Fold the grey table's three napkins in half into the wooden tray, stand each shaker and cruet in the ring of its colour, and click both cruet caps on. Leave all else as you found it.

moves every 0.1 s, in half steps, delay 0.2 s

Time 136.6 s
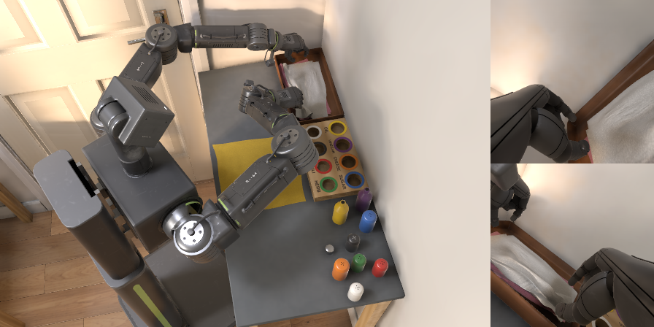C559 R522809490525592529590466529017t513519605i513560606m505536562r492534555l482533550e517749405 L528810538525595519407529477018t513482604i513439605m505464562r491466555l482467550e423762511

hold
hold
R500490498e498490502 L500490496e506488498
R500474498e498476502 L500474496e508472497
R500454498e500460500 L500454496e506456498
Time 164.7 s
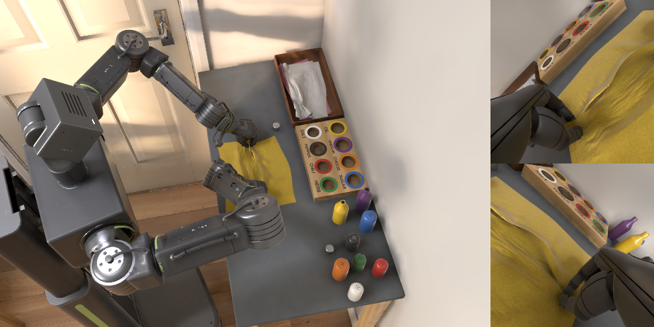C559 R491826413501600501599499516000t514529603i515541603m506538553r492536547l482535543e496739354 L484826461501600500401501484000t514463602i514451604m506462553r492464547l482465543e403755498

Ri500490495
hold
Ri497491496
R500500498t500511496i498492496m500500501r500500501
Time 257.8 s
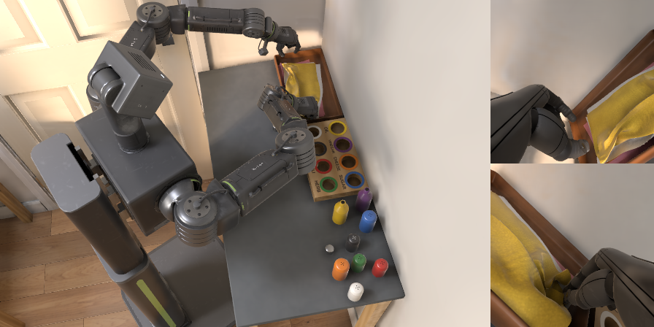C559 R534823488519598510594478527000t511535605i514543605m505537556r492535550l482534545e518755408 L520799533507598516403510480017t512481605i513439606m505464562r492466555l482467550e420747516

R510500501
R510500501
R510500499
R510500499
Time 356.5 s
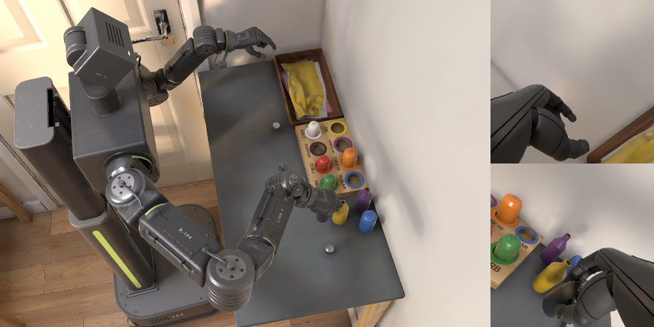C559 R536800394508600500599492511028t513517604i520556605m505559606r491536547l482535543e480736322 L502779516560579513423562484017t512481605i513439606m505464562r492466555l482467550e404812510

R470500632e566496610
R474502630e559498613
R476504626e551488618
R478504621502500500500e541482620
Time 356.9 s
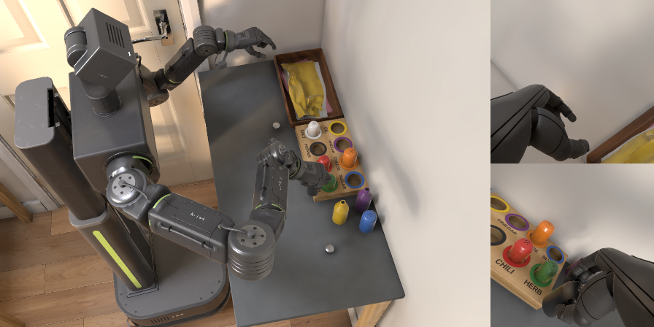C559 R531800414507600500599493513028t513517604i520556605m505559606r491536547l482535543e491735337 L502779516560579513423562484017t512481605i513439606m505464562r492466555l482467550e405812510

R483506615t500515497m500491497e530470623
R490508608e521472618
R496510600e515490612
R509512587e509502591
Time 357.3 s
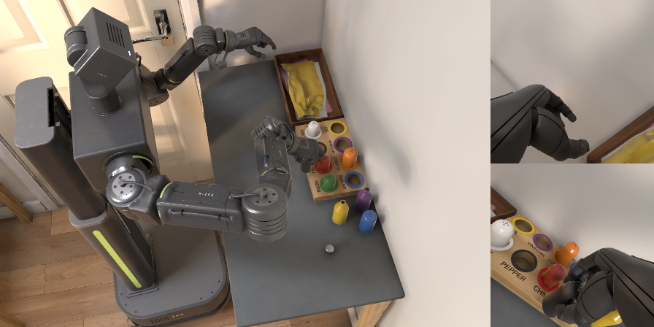C559 R528801434507600500599493513028t512517604i520556605m505559605r491536547l482535543e498733357 L502779516560579513423562484017t512481605i513439606m505464562r492466555l482467550e405812510

R524514574
R538516557
R545516542
R546514528
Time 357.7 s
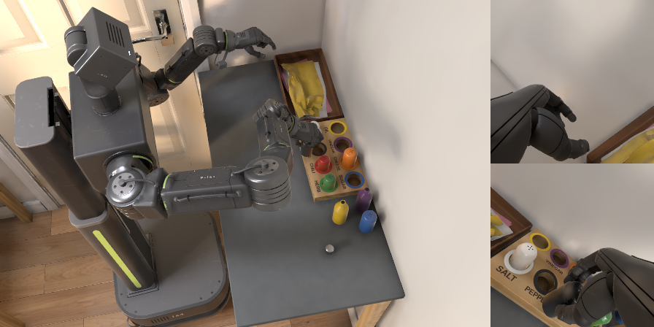C559 R530804448507600500599493513028t512517604i520555605m505559605r491536547l482535543e500732373 L502780517560579512423562484017t512481605i513439606m505464562r492466555l482467550e405812510

R541512517
R531508509
R518504503
hold
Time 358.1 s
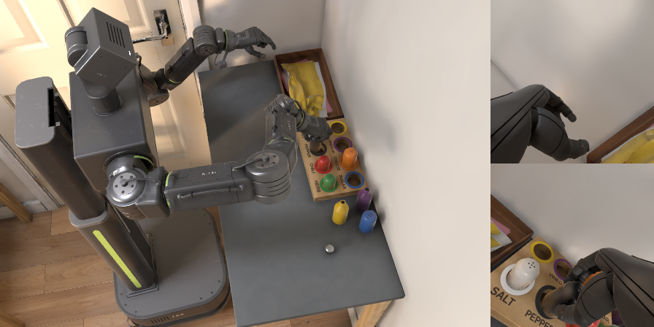C559 R537806453507600500599493513028t512517604i520555605m505559605r491536547l482535543e501735379 L502779517560579512423562484017t512481605i513439606m505464562r492466555l482467550e405812510

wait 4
R498498496
hold
hold
hold
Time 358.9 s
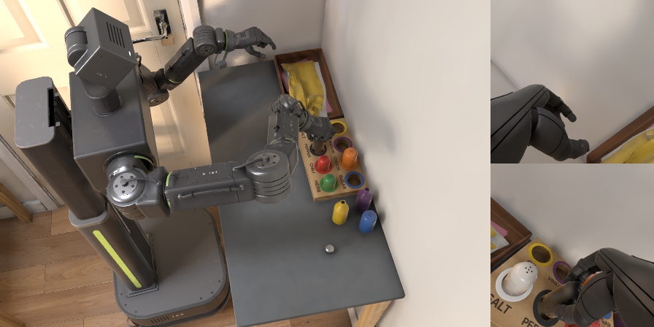C559 R539807454507600501599493513028t512517604i520555605m505559605r491536547l482535543e501736380 L502779517560579512423562484017t512481605i513439606m505464562r492466555l482467550e405812510

hold
R500502498
R500504498
R500506498
R500506498
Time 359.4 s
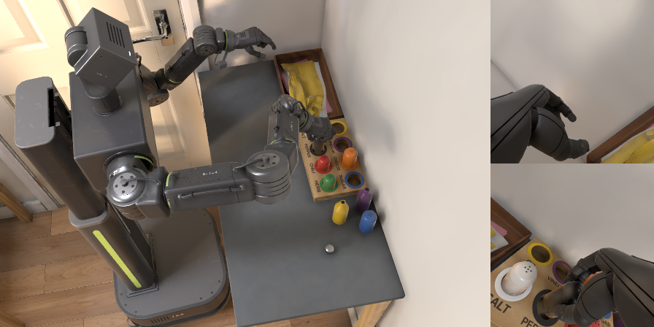C559 R539807454507600501599493513028t512517604i520555605m505559605r491536547l482535543e501736380 L502779517560579512423562484017t512481605i513439606m505464562r492466555l482467550e405812510

R498508498
R498510498
R498510498
R498512498
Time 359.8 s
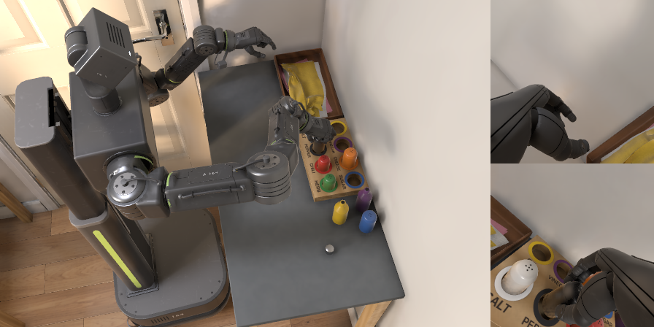C559 R539808453507600501599493513028t512517604i520555605m505559605r491536547l482535543e501737380 L502779517560579512423562484017t512481605i513439606m505464562r492466555l482467550e405812510

R498512498
R498512498
R498512498e500504504
R498512498e500502506
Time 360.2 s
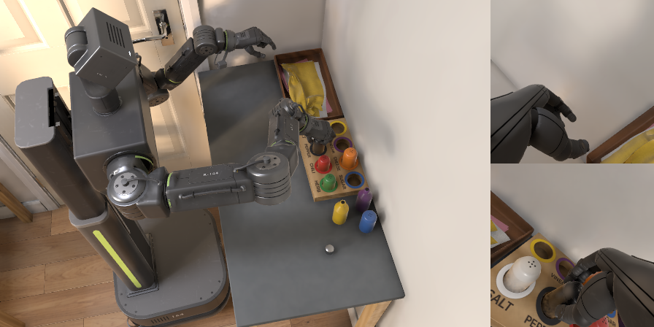C559 R539811453507600501599493513028t512517604i520555605m505559605r491536547l482535543e501739380 L502779517560579512423562484017t512481605i513439606m505464562r492466555l482467550e405812510

R498512498
R498512498
R498512498
R498512498
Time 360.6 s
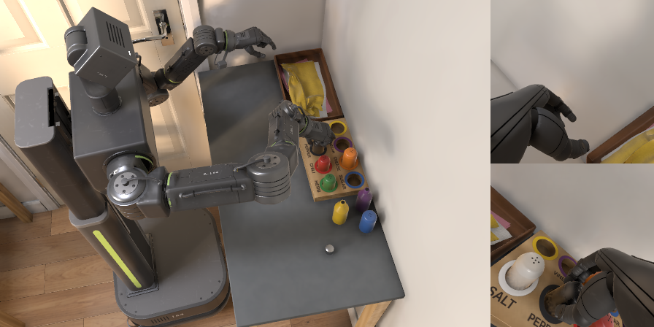C559 R539813453507600501599493513028t512517604i520555605m505559605r491536547l482535543e501739381 L502779517560579512423562484017t512481605i513439606m505464562r492466555l482467550e404812510

R498512498
R498512498
R498510498
R498498498
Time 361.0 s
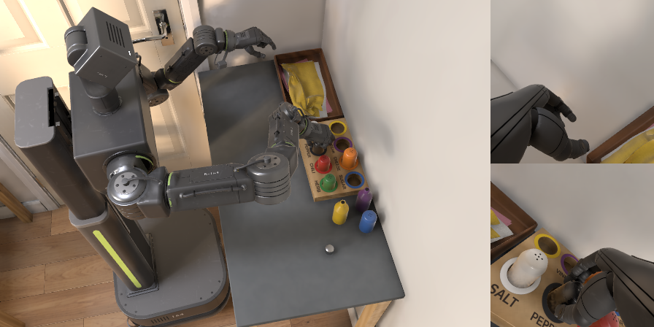C559 R539815454507600501599493513028t512517604i520555605m505558605r491536547l482535543e501741381 L502779517560579512423562484017t512481605i513439606m505464562r492466555l482467550e404812510

hold
hold
R498498498
hold
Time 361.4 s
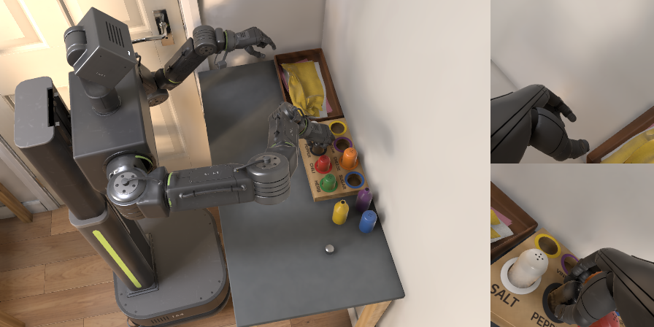C559 R539815454507600501599493513028t512517604i520555605m505558605r491536547l482535543e501741382 L502780517560579512423562484017t512481605i513439606m505464562r492466555l482467550e404812510

hold
Rt500510498i499496499m500495498
Rt500502500i500499500m500499500
Rt500499500i500501500m500501500
Rt500499500i500502500m500501500
Rt500498500i500502500m500502500
Rt500498500i500503500m500503500
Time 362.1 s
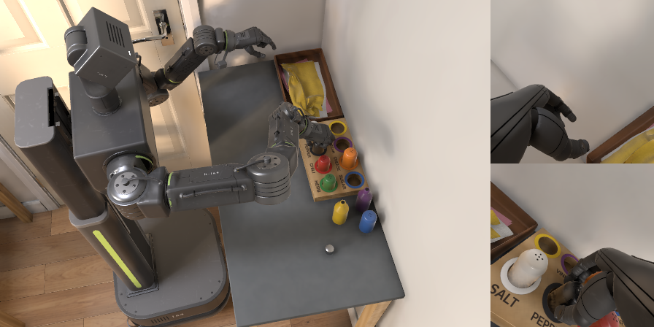C559 R539815454507600501599493513031t512515605i520557605m505560606r491536547l482535543e501741381 L502779517560579512423562484017t512481605i513439606m505464562r492466555l482467550e404812510

Rt500493500i500509500m500508500r500499502l500500501
Ri500511500m500508500r500499503l500499503
Rt500496500r500498506l501498504
Rl501499504
Rr500500503l500500503
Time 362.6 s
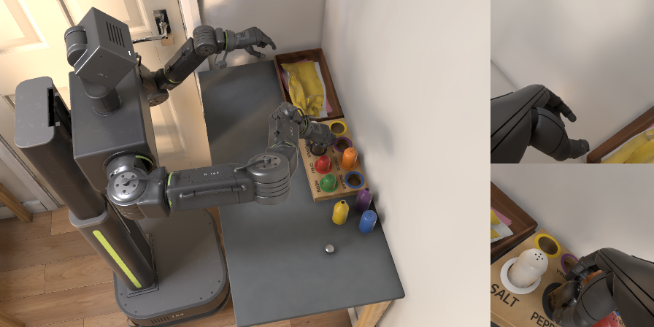C559 R539815453507600501599493513044t512510605i520565605m505567606r491535548l481535544e501741381 L502779517560579512423562484017t512481605i513439606m505464562r492466555l482467550e404812510

Rr500500502l500500502
hold
Rr500500502l500500501
hold
Rr500500501l501500501
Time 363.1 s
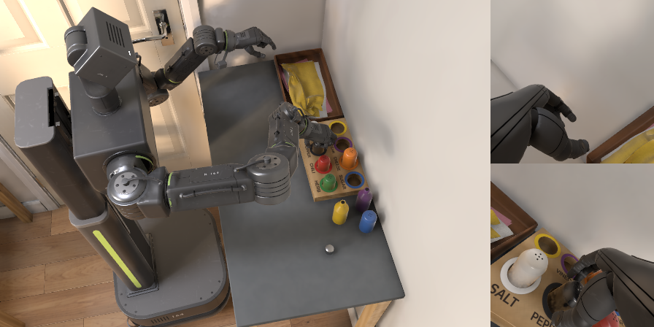C559 R539815454507600501599493513048t512509605i520569605m505569606r491534554l482533549e501741381 L502779517560579512423562484017t512481605i513439606m505464562r492466555l482467550e404812510

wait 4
R498484498t501498500i500502500m500502500
R498468498
R498450498i500502500m500502500
R498440496
R495432484500506498500e497456482
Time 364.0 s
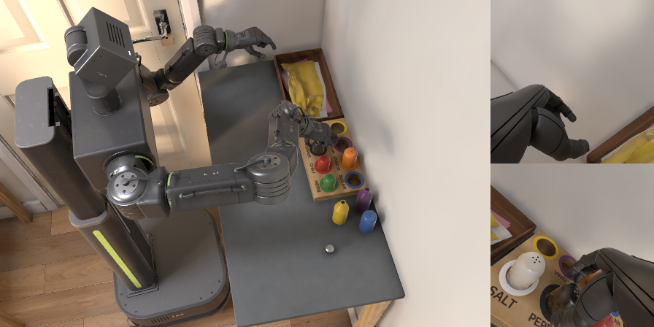C559 R539812453507600501599493513051t513507605i520571605m505571606r491534555l482533550e501740381 L502779517560579512423562484017t512481605i513439606m505464562r492466555l482467550e404812510

R493432465502514496500
R493438441504526494500e495452459
R492448421507536492500e491444457
R493460407507542491500e487434461
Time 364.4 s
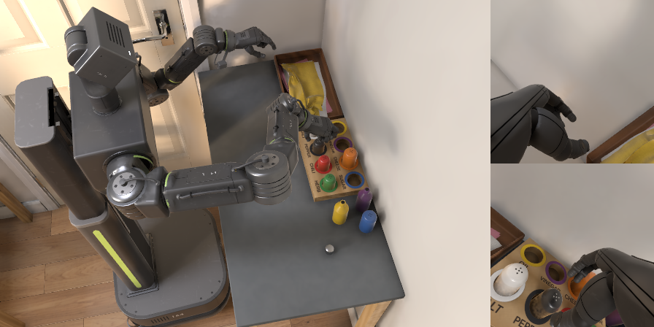C559 R539802451509600501599491509052t513507605i520571605m505571605r491534555l482533550e501734378 L502779517560579512423562484017t512481605i513439606m505464562r492466555l482467550e404812510

R496468399507546491500e483428465
R498474394507546492500e481434462
R503476390509546493500e479442462
R505480388508546495500e477450456
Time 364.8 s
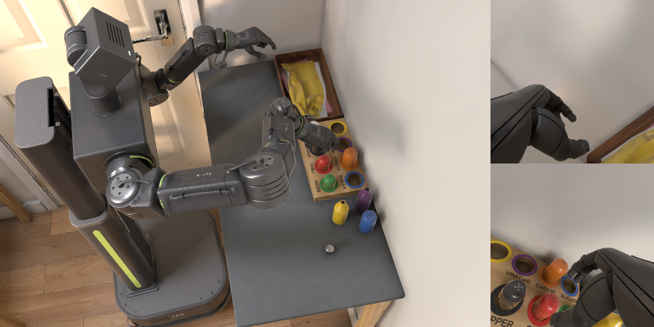C559 R538795437514599503598487486052t513507605i520571605m505571605r491534555l482533550e499724371 L502779516560579512423562484017t512481605i513439606m505464562r492466555l482467550e404812510

R507482388508546495500e480464450
R507486392506542494500e482480444
R506488396506540496500e485492441
R508490400506536496500e485500439
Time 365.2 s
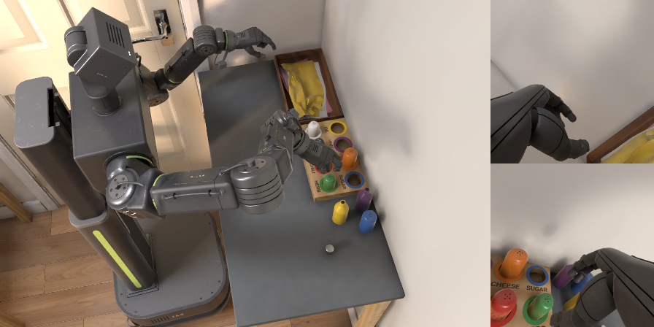C559 R539792419518598504591485462052t513507605i520571605m505571605r491534555l482533550e495715363 L502779516560579512423562484017t512481605i513439606m505464562r492466555l482467550e404812510

R509494406506534496500e485502441
R511494413506530496500e484504445
R508496420506526498500e484504451
R506498444504518500500
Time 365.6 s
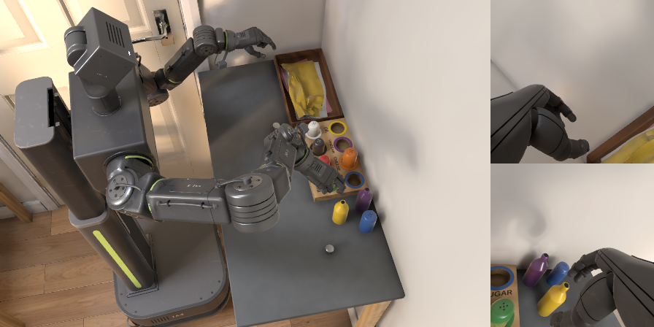C559 R541791403521598504581485444052t513507605i520571605m505571605r491534555l482533550e493714353 L502779516560579512423562484017t512481605i513439606m505464562r492466555l482467550e404812510

R503498468
hold
hold
hold
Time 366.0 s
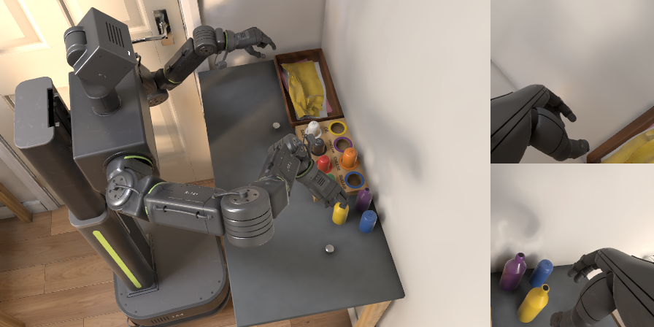C559 R542791395522598505576486436052t513507605i520571605m505571605r491534555l482533550e490715346 L502779516560579512423562484017t512481605i513439606m505464562r492466555l482467550e404812510

hold
B503503500
B512511498
B524521496
B531527495
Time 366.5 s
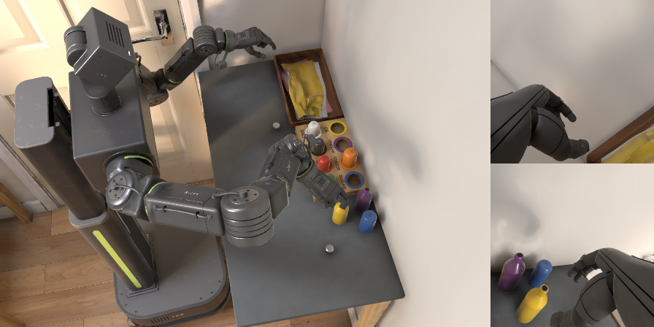C559 R542790395522598504575486436052t513507605i520571605m505571605r491534555l482533550e491715347 L502779516560579513423562484017t512481605i513439606m505464562r492466555l482467550e405812510

R503502510498500500500 B529527496
R500500504 B520519497
hold
hold
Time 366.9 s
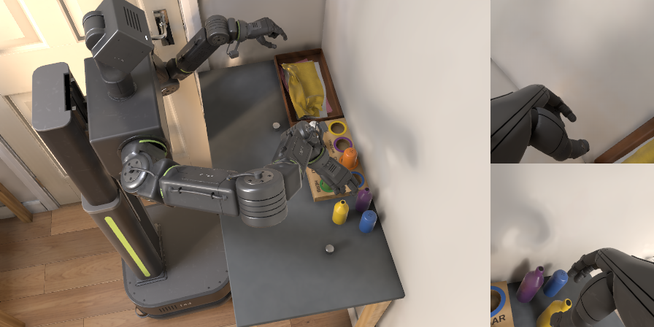C559 R551791406521598504575486435052t513507605i520571605m505571605r491534555l482533550e498715358 L513780528560579512422561485017t512481605i513439606m505464562r492466555l482467550e414812522

hold
hold
hold
hold
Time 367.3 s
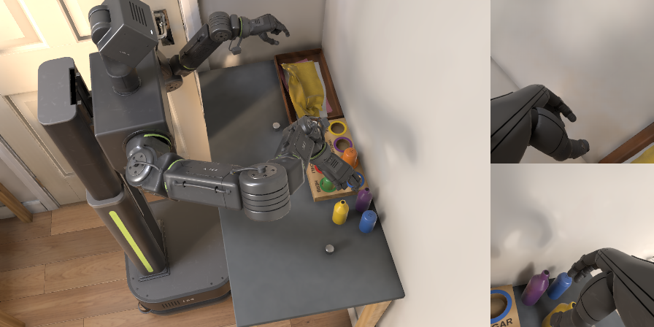C559 R551790406522597504574486435052t513507605i520571605m505571605r491534555l482533550e499715359 L513779528561578512423562486017t512481605i513439606m505464562r492466555l482467550e415812524

hold
hold
hold
hold
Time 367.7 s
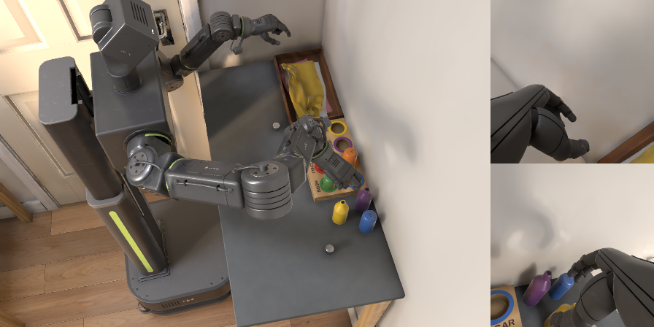C559 R552791408522598503574486435052t513507605i520571605m505571605r491534555l482533550e499715360 L514780530560579511423562485017t512481605i513439606m505464562r492466555l482467550e416812524

hold
hold
hold
R507498489502504500500
